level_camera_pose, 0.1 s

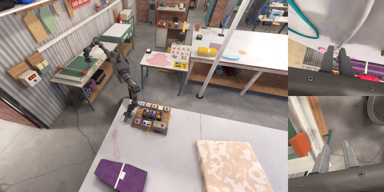R -967 1310 1884, 0 100 -1, 96 0 -28, 27. L -270 1483 850, -41 59 -69, 86 0 -51, 12. Base. Camera 2391, -1 75 66, 100 1 0
R258827721500600499596500472027 L433871463459559431586500449012 B500500500

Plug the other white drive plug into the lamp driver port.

R258828721 L433859463460560430587500451000
